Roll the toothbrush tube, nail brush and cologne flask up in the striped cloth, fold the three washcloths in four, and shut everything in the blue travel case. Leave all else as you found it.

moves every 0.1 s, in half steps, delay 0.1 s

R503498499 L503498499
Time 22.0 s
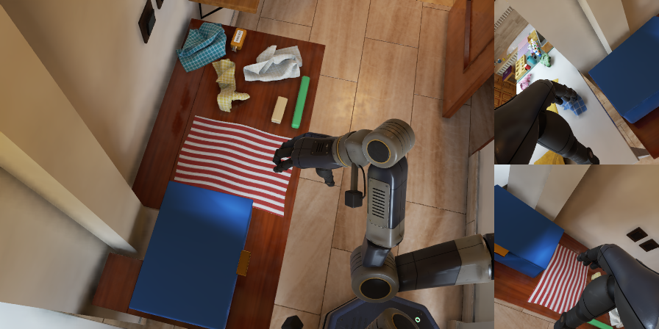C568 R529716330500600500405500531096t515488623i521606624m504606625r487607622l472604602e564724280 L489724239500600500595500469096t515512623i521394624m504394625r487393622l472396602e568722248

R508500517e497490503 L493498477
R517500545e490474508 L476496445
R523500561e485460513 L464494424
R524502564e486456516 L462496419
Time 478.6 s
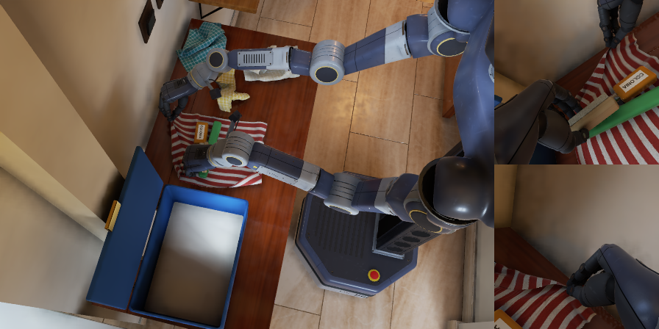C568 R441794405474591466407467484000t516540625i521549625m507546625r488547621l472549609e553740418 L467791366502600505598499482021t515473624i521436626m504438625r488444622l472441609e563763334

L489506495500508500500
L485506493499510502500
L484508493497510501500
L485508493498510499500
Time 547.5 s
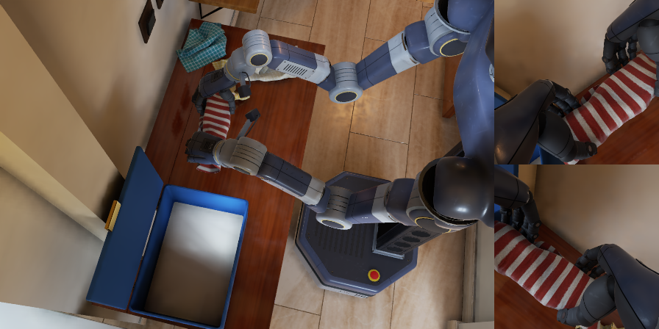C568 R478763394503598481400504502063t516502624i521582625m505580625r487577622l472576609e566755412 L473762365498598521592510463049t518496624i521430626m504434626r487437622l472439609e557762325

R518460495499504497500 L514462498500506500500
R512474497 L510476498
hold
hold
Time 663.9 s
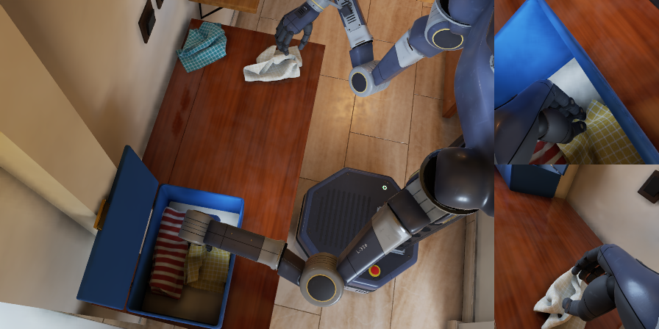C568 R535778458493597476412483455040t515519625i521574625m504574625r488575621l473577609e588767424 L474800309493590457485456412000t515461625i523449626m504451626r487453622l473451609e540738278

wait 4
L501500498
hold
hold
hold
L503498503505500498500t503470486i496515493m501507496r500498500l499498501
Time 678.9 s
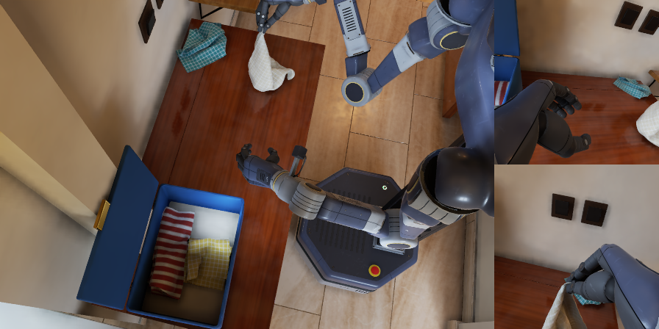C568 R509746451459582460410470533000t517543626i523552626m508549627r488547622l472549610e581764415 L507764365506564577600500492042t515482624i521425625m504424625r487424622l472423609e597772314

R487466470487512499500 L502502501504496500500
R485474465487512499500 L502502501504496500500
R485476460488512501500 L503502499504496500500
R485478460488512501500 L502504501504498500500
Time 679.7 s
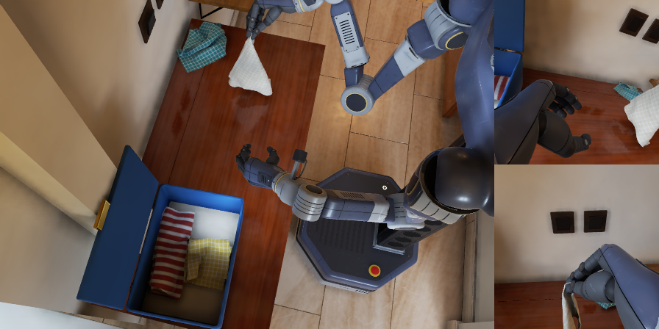C568 R501734436450573453418479554000t517543626i523552626m508549627r488547622l472549610e579762407 L507765366502559581600500498042t515482624i521425625m504424625r487424622l472423609e602771325

R484478462488512501500 L503502499504496500500
R484478462488512501500 L502502501504496500500
R485478460487512501500 L501502503504496500500
R487476461486512502500 L502502501504496500500
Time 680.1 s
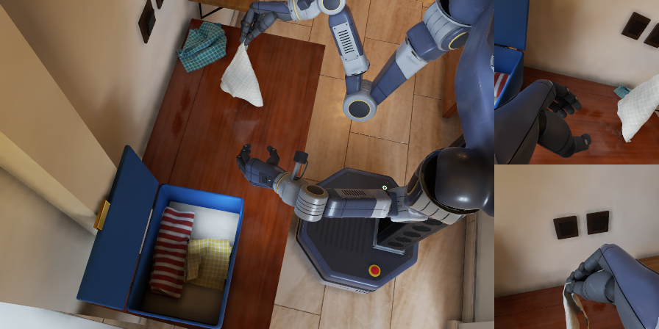C568 R497729427445568452424484563000t517543626i523552626m508549627r488547622l472549610e578761402 L507766366499556583600500501042t515482624i521425625m504424625r487424622l472423609e604770330

R486476463488512503500e499490469 L502502501504496500500
R485480465490512502500 L502502501
R493488477494508499500 L502502501502498501500
R500496491
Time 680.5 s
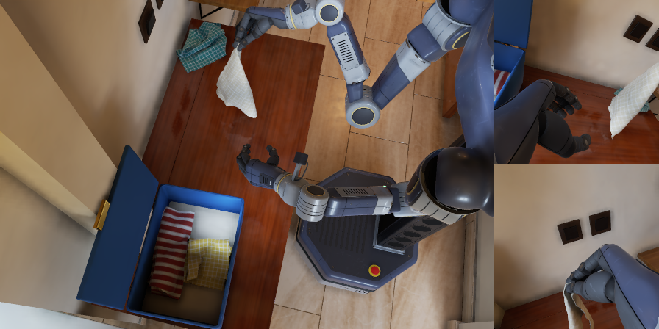C568 R493724419440563451430488570000t517543626i523552626m508548627r488547622l472549610e578759396 L507766367497554584600500503042t515482624i521425625m504424625r487424622l472423609e606769333

hold
hold
hold
L503498499
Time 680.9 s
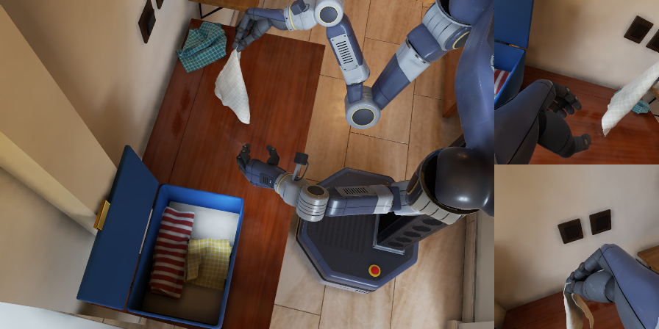C568 R493724419440563451430489571000t517543626i523552626m508548627r488547622l472549610e578758395 L507766367497553585600500504042t515482624i521425625m504424625r487424622l472423609e607768334

hold
hold
hold
hold
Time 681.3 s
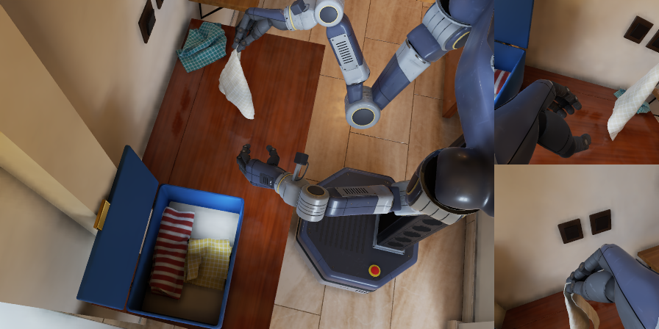C568 R493724419440563451430489571000t517543626i523552626m508548627r488547622l472549610e578758395 L507766367497553585600500504042t515482624i521425625m504424625r487424622l472423609e607768334

hold
hold
hold
hold
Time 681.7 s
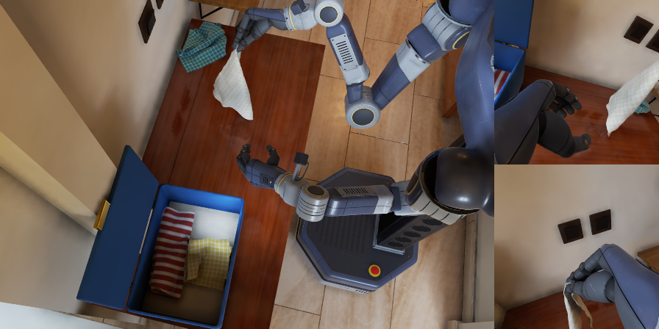C568 R493724419440563451430489571000t517543626i523552626m508548627r488547622l472549610e578758395 L507766367497553585600500504042t515482624i521425625m504424625r487424622l472423609e607768334

hold
hold
hold
hold
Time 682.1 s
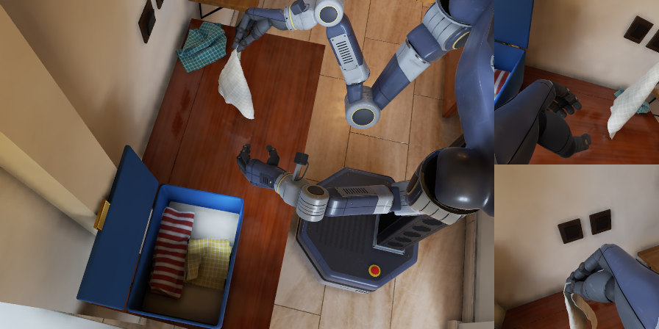C568 R493724419440563451430489571000t517543626i523552626m508548627r488547622l472549610e578758395 L507766367497553585600500504042t515482624i521425625m504424625r487424622l472423609e607768334

hold
hold
hold
hold
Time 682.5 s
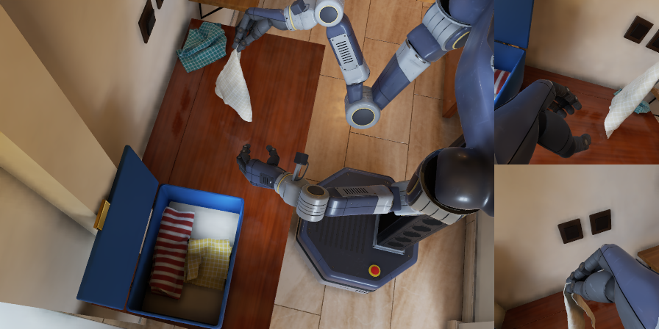C568 R493724419440563451430489571000t517543626i523552626m508548627r488547622l472549610e578758395 L507766367497553585600500504042t515482624i521425625m504424625r487424622l472423609e607768334

hold
hold
hold
hold
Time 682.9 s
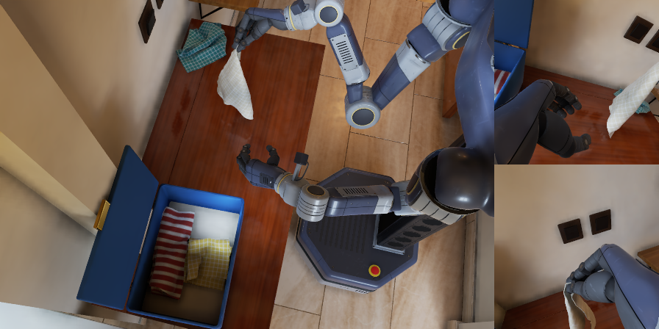C568 R493724419440563451430489571000t517543626i523552626m508548627r488547622l472549610e578758395 L507766367497553585600500504042t515482624i521425625m504424625r487424622l472423609e607768334

hold
hold
hold
hold
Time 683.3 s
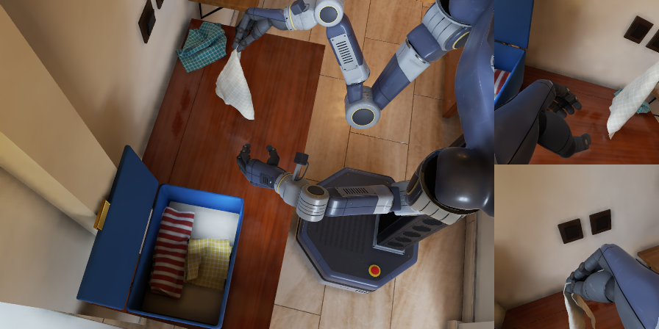C568 R493724419440563451430489571000t517543626i523552626m508548627r488547622l472549610e578758395 L507766367497553585600500504042t515482624i521425625m504424625r487424622l472423609e607768334

hold
hold
hold
hold
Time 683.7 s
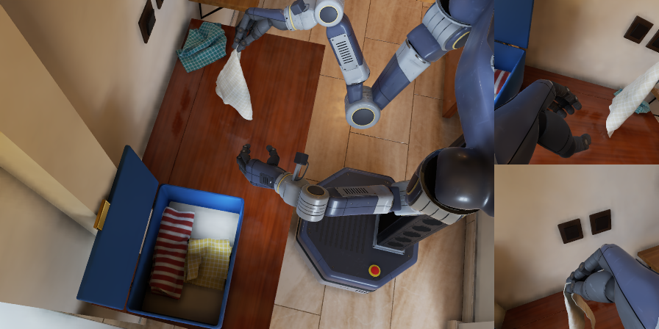C568 R493724419440563451430489571000t517543626i523552626m508548627r488547622l472549610e578758395 L507766367497553585600500504042t515482624i521425625m504424625r487424622l472423609e607768334

hold
hold
hold
hold
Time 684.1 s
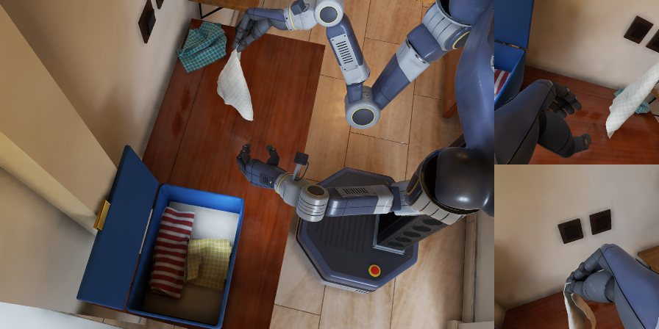C568 R493724419440563451430489571000t517543626i523552626m508548627r488547622l472549610e578758395 L507766367497553585600500504042t515482624i521425625m504424625r487424622l472423609e607768334

hold
hold
hold
hold
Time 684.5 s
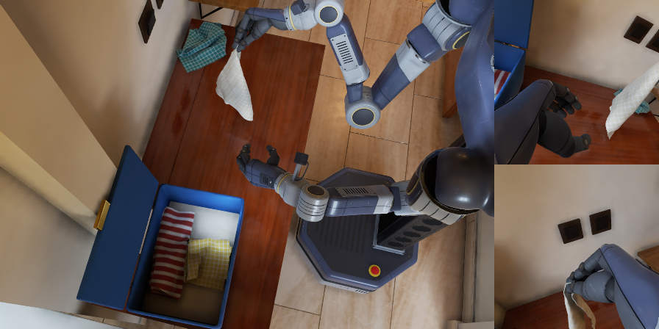C568 R493724419440563451430489571000t517543626i523552626m508548627r488547622l472549610e578758395 L507766367497553585600500504042t515482624i521425625m504424625r487424622l472423609e607768334

hold
hold
hold
hold
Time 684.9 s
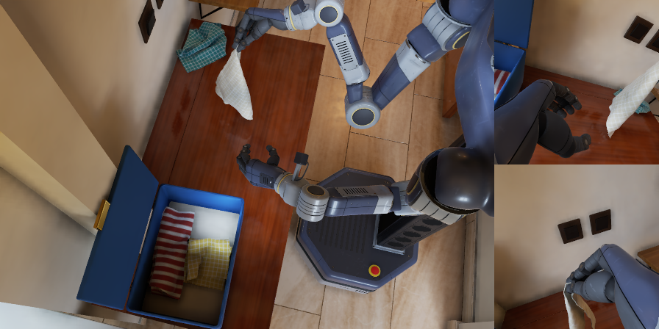C568 R493724419440563451430489571000t517543626i523552626m508548627r488547622l472549610e578758395 L507766367497553585600500504042t515482624i521425625m504424625r487424622l472423609e607768334

hold
hold
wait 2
R502498501503500499500
R502496501512500492500
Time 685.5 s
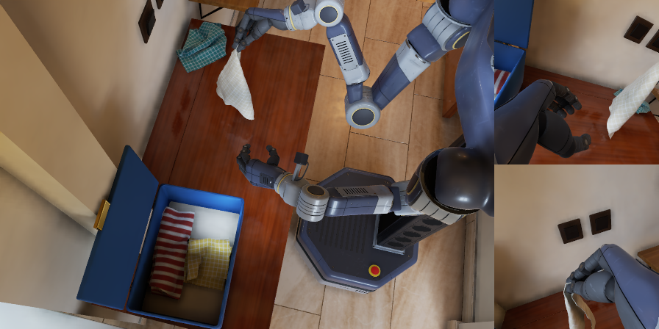C568 R493724419440564451430489571000t517543626i523552626m508548627r488547622l472549610e578758395 L507766367497553585600500504042t515482624i521425625m504424625r487424622l472423609e607768334

R501494503521500483500
R501494503527500479500
R502494501528500477500
R502494501528500477500
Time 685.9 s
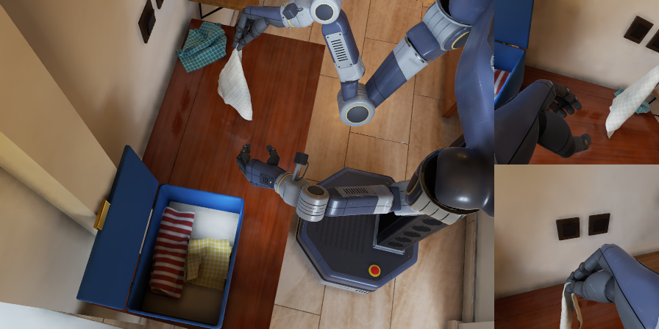C568 R493724420449578463429486569000t517543626i523552626m508548627r488547622l472549610e572755395 L507766367497553585600500504042t515482624i521425625m504424625r487424622l472423609e607768334

R499494502527500479500m497490494
R501496503527500479500
R501496503529500480500m499490494
R500496500529500480500
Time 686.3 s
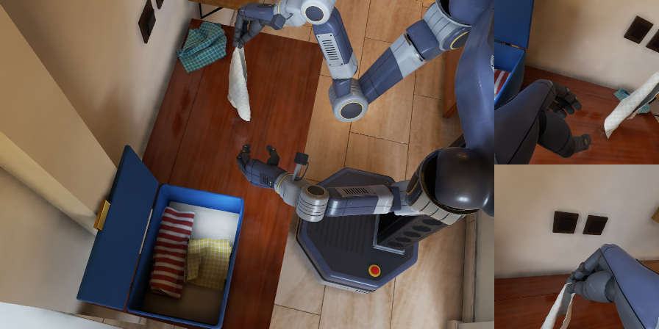C568 R494724421464591481426484566000t516544625i522552626m502547625r488547622l472549610e566749396 L507766367497553585600500504042t515482624i521425625m504424625r487424622l472423609e607768334

R500496500527500479500
R501494503527500479500
R501496503527500479500
R502496501527500479500
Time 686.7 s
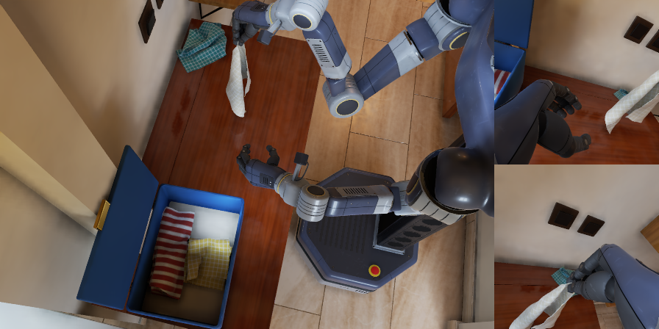C568 R494723422479598502424482562000t516544625i523552626m503546625r488547622l472549610e562746397 L507766367497553585600500504042t515482624i521425625m504424625r487424622l472423609e607768334

R502498501527500479500
R499498502527500479500
R499500502528500477500e492486488
R499498502527500479500e497486477
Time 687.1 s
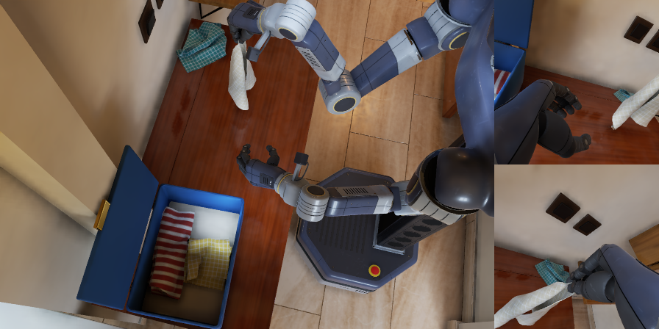C568 R494723424495597522421483559000t516545625i523553626m503546625r488547622l472549610e559743398 L507766367497553585600500504042t515482624i521425625m504424625r487424622l472423609e607768334

R500498500527498479500e500488476
R502500501527498479500e502490481
R502500501527500479500
R501500503527500479500
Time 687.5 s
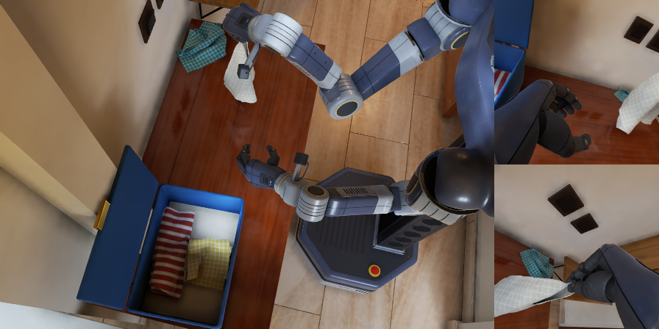C568 R494723425511590542418484555000t516545625i523553626m503546625r488547622l472549610e559740393 L507766367497553585600500504042t515482624i521425625m504424625r487424622l472423609e607768334

R501502503526500481500
R501500503517500488500
hold
hold
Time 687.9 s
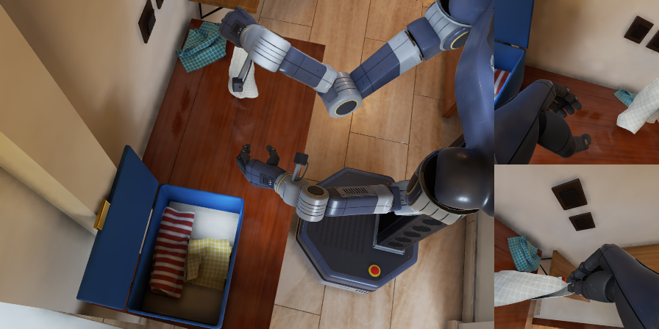C568 R494723426521581555416486553000t516545625i523553626m503546625r488547622l472549610e558740394 L507766367497553585600500504042t515482624i521425625m504424625r487424622l472423609e607768334

hold
hold
hold
hold
